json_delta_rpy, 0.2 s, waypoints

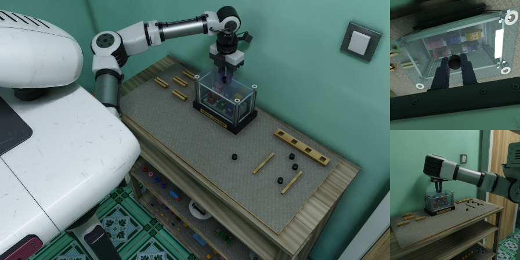R 775 75 173, -1 0 -100, 1 -100 0, 21. Base. Camera 65 -507 946, 45 48 -75, 70 -72 -4

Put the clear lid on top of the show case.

{"arm": {"position": {"x": 0.0, "y": 0.0, "z": -10.0}, "rotation": {"roll": 0.4, "pitch": -0.6, "yaw": 0.0}, "grip": 0.00}, "base": {"forward": -0.5, "left": -0.5, "turn_left": 0.0}}
